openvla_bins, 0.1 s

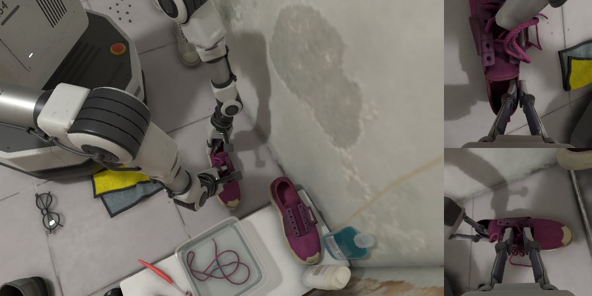R 5 83 885, 38 -14 91, 35 94 0, 20. L -37 6 962, -26 64 72, -93 2 -36, 3. Camera 947, 5 -40 -91

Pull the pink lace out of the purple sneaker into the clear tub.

133 126 123 128 128 128 53 128 128 128 128 128 128 1
